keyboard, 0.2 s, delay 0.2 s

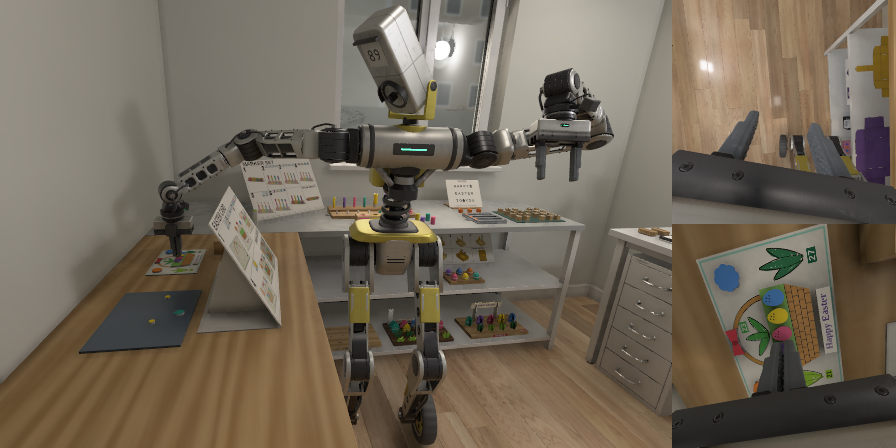R -509 454 1118, -2 99 10, 98 0 19, 3. L 505 112 815, -4 94 -34, -99 0 11, 60. Base. Camera 495, 1 29 96, 100 -4 0

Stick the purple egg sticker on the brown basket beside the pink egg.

R> f8 z3
